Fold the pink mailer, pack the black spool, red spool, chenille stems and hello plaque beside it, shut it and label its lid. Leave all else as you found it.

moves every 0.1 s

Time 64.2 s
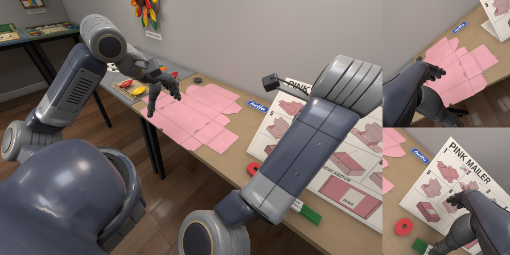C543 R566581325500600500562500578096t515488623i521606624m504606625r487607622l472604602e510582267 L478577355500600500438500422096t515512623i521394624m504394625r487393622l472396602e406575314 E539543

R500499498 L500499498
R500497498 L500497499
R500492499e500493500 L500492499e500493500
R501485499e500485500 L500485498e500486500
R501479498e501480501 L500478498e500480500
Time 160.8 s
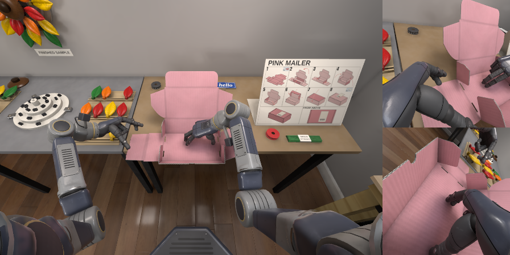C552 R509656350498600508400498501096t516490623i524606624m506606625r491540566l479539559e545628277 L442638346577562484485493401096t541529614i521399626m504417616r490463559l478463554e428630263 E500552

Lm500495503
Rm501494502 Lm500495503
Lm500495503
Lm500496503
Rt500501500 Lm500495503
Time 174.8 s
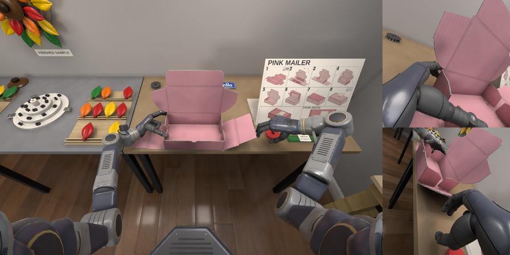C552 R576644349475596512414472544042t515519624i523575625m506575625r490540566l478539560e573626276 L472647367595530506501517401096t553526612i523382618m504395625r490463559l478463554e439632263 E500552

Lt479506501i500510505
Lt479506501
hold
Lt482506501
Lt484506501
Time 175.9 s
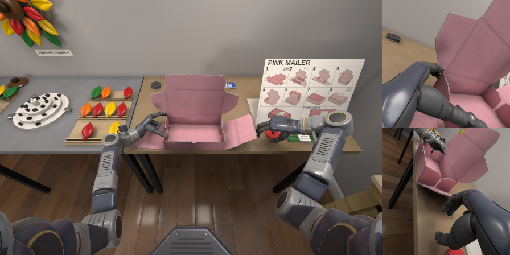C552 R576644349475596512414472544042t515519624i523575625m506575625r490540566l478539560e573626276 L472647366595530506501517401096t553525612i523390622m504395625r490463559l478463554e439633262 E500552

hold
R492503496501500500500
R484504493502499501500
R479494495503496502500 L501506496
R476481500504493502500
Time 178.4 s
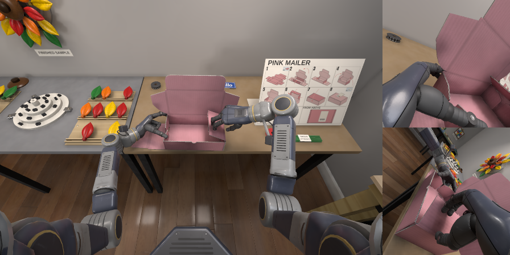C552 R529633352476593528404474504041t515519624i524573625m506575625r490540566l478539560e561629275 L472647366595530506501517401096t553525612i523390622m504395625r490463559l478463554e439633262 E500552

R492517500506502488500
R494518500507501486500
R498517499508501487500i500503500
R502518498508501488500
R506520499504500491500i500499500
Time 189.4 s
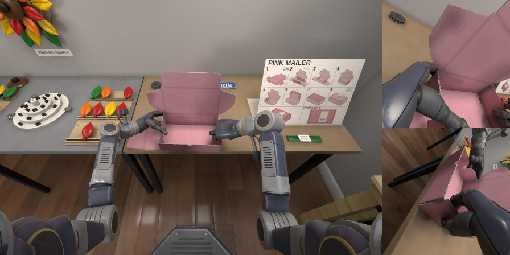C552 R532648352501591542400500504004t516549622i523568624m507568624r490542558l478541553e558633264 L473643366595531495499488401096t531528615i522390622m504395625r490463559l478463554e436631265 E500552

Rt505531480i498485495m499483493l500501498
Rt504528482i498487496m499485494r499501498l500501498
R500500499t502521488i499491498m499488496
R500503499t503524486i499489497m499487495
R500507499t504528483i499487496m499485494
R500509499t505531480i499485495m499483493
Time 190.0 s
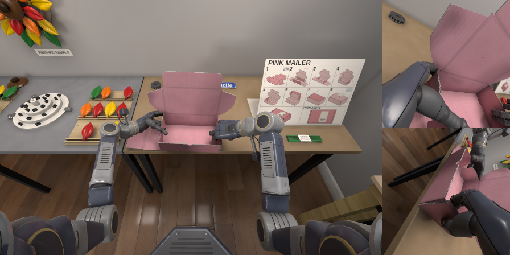C552 R531649352501590543400500504004t516549622i523568624m506568624r489543556l478542551e558633263 L473643366595531495499488401096t531528615i522390622m504395625r490463559l478463554e436631265 E500552

R500510499
R500510499
R501510499498500499500t505532480m500484494
hold
hold
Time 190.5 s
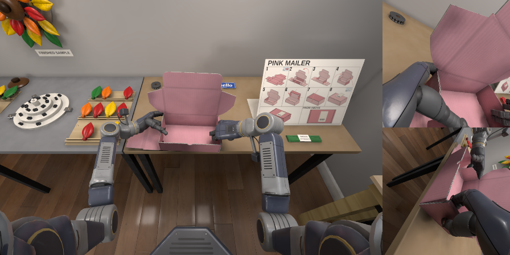C552 R532650352501590543400499504003t515549622i523567624m506568624r489543556l478542551e558633264 L473643366595531495499488401096t531528615i522390622m504395625r490463559l478463554e436631266 E500552

Rt505529482i498487497m500486495
Rt504522488i499491498m500489497
Rt503517492i499494499m500492498
Rt502513494i500496499m500494498
Rt502510496i500497500m500495499
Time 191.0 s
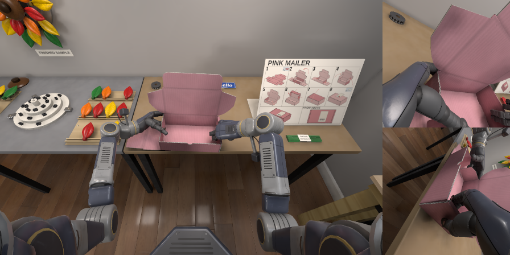C552 R532650352501590543400499504004t515549622i523568624m506568624r489543556l478542551e558633264 L473643366595531495499488401096t531528615i522391622m504395625r490463559l478463554e436631266 E500552

Rt502509496i500498500m500496499
R500509499t502507497i500498500m500496500
Rt502506498i500498500m500497500
Rt501505498i500499500
Rt501503499i501500500m500498500
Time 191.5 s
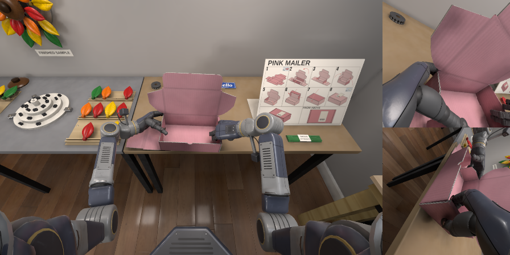C552 R532650352501590543400499504006t515548622i523569625m506569624r490543555l478542551e558633264 L473643366595531495499488401096t531528615i522391622m504395625r490463559l478463554e436631266 E500552

Rt501502499i500501500m500499500
Rt501501500r500500501l501499501
Ri500501500m499500500r500500502
Rl501499502
Rr500500503
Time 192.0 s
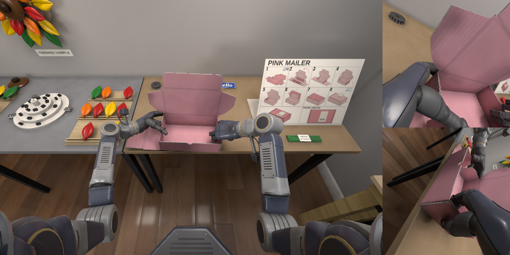C552 R531650352501590544400499504008t515547623i523570625m506570625r490542556l478541552e558633264 L473643366595531495499488401096t531528615i522391622m504395625r490463559l478463554e436631266 E500552

Rt501501500m500499500
Rr500499503l500499501
Rt500501500m501499500l500499501
R501511500i500501500
R501514500r500500502l501500501
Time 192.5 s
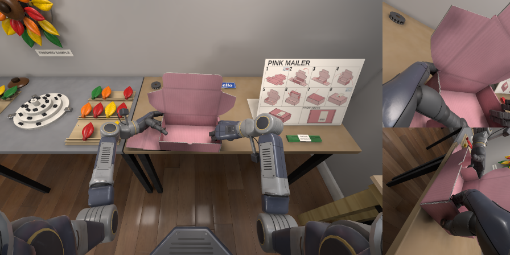C552 R531650353501590544400499504009t515547623i523571625m507570625r490541558l478540553e558633264 L473643366595531495499488401096t531528615i522391622m504395625r490463559l478463554e436631266 E500552

R501516499t500500499
R501519499
R501522499
R501524499r499500503l500500501
R502525499
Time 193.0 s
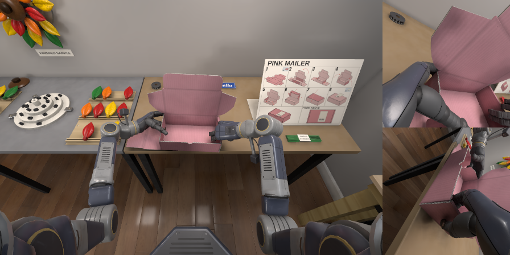C551 R531651354500589547400498504010t515546623i523571625m507569625r491541557l479540554e558634263 L473643367595531495499488401096t531528615i522391622m504395625r490463559l478463554e436631267 E500552

hold
Rt500501500
hold
R501523498
R500517497
R499510496
R498503495
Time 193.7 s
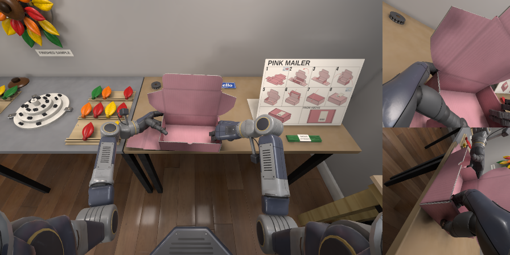C552 R531650353500589545400498504010t515546623i523571625m507569625r490541558l478540555e558633263 L473643366595531495499488401096t531528615i522391622m504395625r490463559l478463554e436631266 E500552

R497498494497500498500
R498497495
hold
hold
R500499499
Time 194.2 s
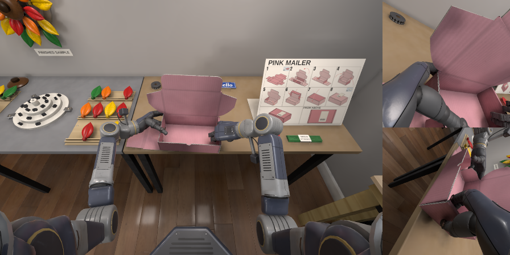C552 R531650350502591542400500504010t515545623i523571625m507569625r490541560l478540555e558633262 L473643366595531495499488401096t531528615i522391622m504395625r490463559l478463554e436631265 E500552

hold
hold
L497500501499503500500
Rt501502499 L494499503498506500500
Ri500499500 L493498503
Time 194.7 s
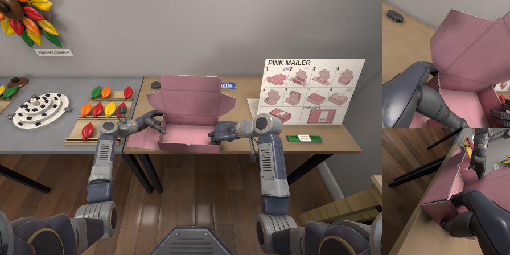C552 R531650350502591542400500504010t515546623i523571625m507569625r490541560l478540555e558633262 L472643366595530490495486401096t531528615i522391622m504395625r490463559l478463554e435630269 E500552

Rr500501499 L494499500498501501500
R499499498t500502500l501500499 L497499497498499501500
R498499498 L499499495500497500500
R499500501500497500500 L499500492501495500500
R502500504500493500500 L499499490500493500500
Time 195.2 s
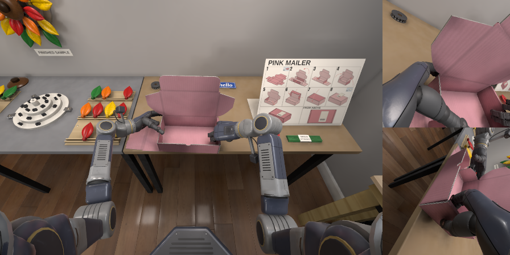C552 R530650350501591542400500502009t515546624i523570625m507570625r490542559l479540554e558633263 L470643365595531493498485401096t531528615i522391622m504395625r490463559l478463554e435631266 E500552

R504499506500492500500 L500499488500492500500
R504499507500491500500 L500499486500491500500
R503499507500491500500 L500500487500492500500
R502499505500493500500 L501500488500493500500
R502500504500495500500 L500500491500495500500
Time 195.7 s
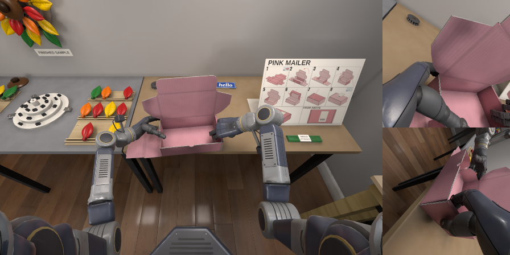C552 R531649354495591542401500487009t516546624i523570625m507570625r490542559l479540554e560631270 L470643359595531508513484402096t531528615i522391622m504395625r490463559l478463554e441634254 E500552

R501500502500496500500 L500500494500497500500
Rt499501499 L500499497501498500500
hold
L500500499500500500500
hold
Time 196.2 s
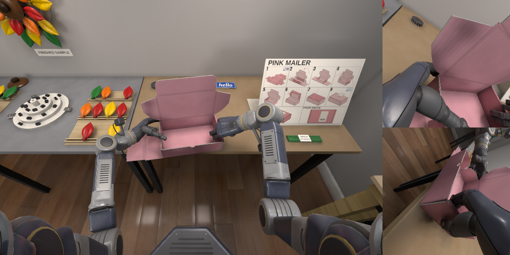C552 R532650355493591541401500483009t515546623i523570625m507570625r490542559l479540554e561630272 L470643358594531511517484403096t531528615i522391622m504395625r490463559l478463554e442635251 E500552

Rt500501500 L498500499
L486499498
Rt500499500i500501500m500501500 L474499496501500501500
Rt500498500i500503500m500502500 L471499491503502505500
Rt500496500i500504500m500504500 L474499485506504509500
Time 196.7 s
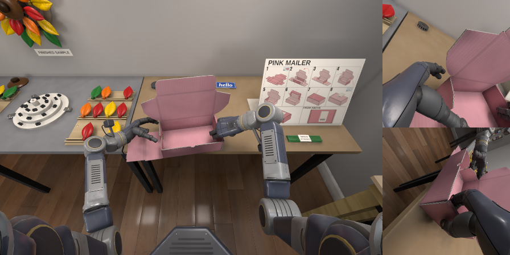C552 R532650355493591541401500483012t515545623i523572625m507571625r490542559l479540554e561630272 L459643355593535511516488402096t531528615i522391622m504395625r490463559l478463554e442635252 E500552

R501499500t500495500i500505500m500505500 L481498481509505512500
R502499500t500483501i500505500m500505500r500500502l500500502 L488498479510505513500
R502500499t500483501i500502500m500501500l500498503 L492498479510506514500
Rt500485501i500498500m500498500 L492499479510506514500
Ri500495500m500495500r500500502l501499503 L491499479510505514500
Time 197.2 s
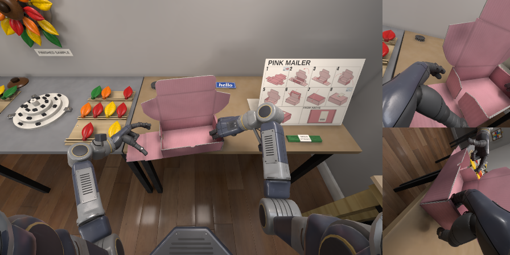C552 R532650355493591541401500483033t515527624i523576625m507575625r490542561l478539557e561630272 L453643345583554510507507401096t531528615i522391622m504395625r490463559l478463554e444635246 E500552

Ri500494500m500495500r500500502 L491498479510505514500
Rr500500502 L492499479509506514500
Rr500500502l500500501 L492499478509506514500
Rl500500501 L492499478510506514500
L492499479510505514500
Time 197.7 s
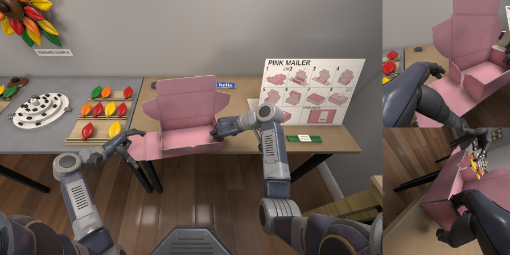C552 R532650355493591541401500483031t515524624i523571625m507570625r490541564l479539559e561630272 L447644333565574515491527404096t531528615i522391622m504395625r490463559l478463554e450636240 E500552

Rr500499501 L493499480509505513500
L493499481508505512500
Rr500499501 L496499488505503507500
hold
hold
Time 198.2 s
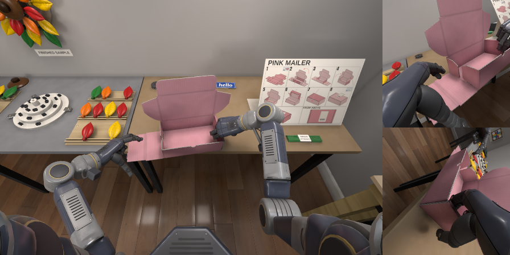C552 R532650355493591541401500483031t515524624i523570625m507570625r490540566l479539559e561630272 L445644327555581519482534408096t531528615i522391622m504395625r490463559l478463554e454635236 E500552

L500500500500500500500
hold
Lt498499501
Lt494494504i501501501m501500500r500500501
Lt488489507i501503502m501499500r500499503l501500501
Lt487486507i502504502m502499500r500498506l501499503
Lt490489505
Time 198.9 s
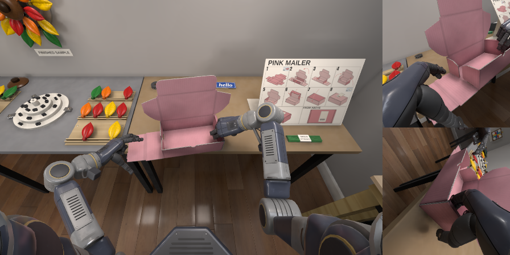C552 R532650355493591541401500483031t515524624i523570625m507570625r490540566l479539559e561630272 L445644327555581519482534408096t520518621i523393624m505394625r491462561l479462556e454635236 E500552

Lt495494502i501501501l501500502
Ll501500502
Lr500499501l500500501
R500497499 L498500498501501501500l500499501
R500486498 L491506493507504502500r500499501l500499501
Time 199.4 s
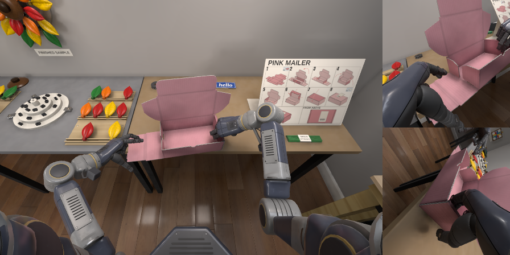C552 R532649355493591541401500483031t515524624i523570625m507570625r490540566l479539559e561630272 L444644327554582519481534408096t515512623i524396625m506394625r491460565l479462558e454635237 E500552

R499473497 L483513488512506504500
R494465496498501500500 L479516486515507505500
R487464496496501500500 L479516485516508505500
R472476498490501499500 L479517485515509505500
R459491501485501498500 L478517486515509505500
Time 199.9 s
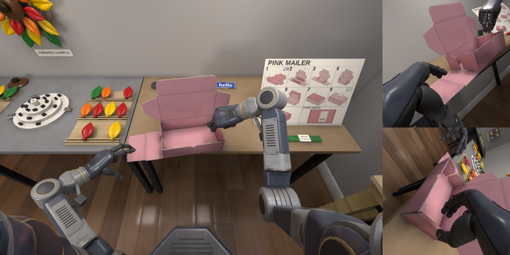C552 R525634354494594535401500485031t515524624i523570625m507570625r490540566l479539559e560626281 L434652320551579534465555424096t515512623i524396625m506394625r491460566l479461559e454635238 E500552

R453500503483501498500 L478517486516508505500
R454504503484500498500 L479518486515508505500
R462514501487500498500 L480522487514508505500
R473525500491501499500 L484528490512507505500
R486532500495501500500 L493533496508504503500
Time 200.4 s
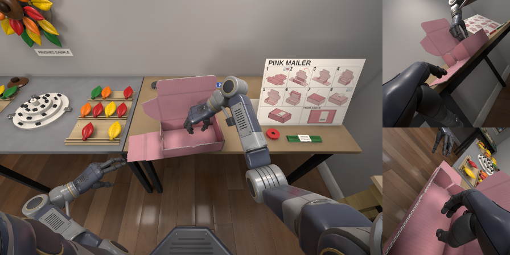C552 R504640354499600508401500486031t515524624i523570625m507570625r490540566l479539559e553619291 L423664314550572547450569447096t515512623i524396625m506394625r491460566l479461559e448636244 E500552

R496534499 L501534502503502502500
R501530499 L508528507
R502524499 L512519510
R501517499 L515509510
R501512499 L515502510
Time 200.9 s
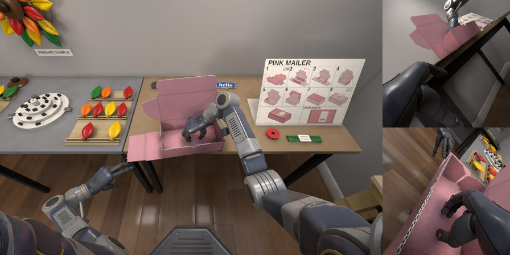C552 R503655354499600507401500486031t515524624i523570625m507570625r490540566l479539559e552622288 L427677318550572548448569450096t515512623i524396625m506394625r491460566l479461559e446636246 E500552

R501510499 L509499506
R501512499i500499501
R501513499
hold
hold
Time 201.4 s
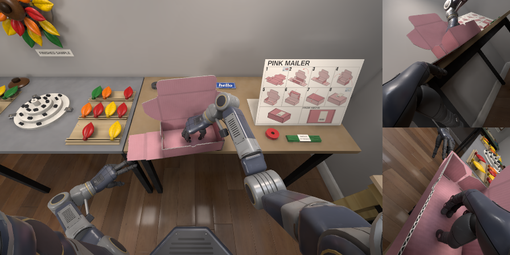C551 R502656355498600508401499486032t515523624i524569625m507570625r490540566l479539559e552622289 L429677321550572548448569450096t515512623i524396625m506394625r491460566l479461559e446636247 E500552

Ri500501501
hold
L500499501
Rt500502500i500502501 L500499502
L500500502
hold
Rt500503500i500503501
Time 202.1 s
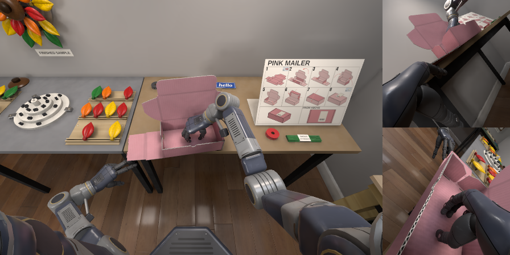C551 R502656355498600507401499486032t515523624i524569625m507570625r490540566l479539559e552622289 L429677321550572548448569450096t515512623i524396625m506394625r491460566l479461559e446636247 E500552

hold
L499492502499501501500t500490502i500508501m500508500
L497479504496503504500t500486502i500512501m500512500
L497470505494505507500t500486501m500511500
Rt500503500 L499465506493506508500i500504498m500511500
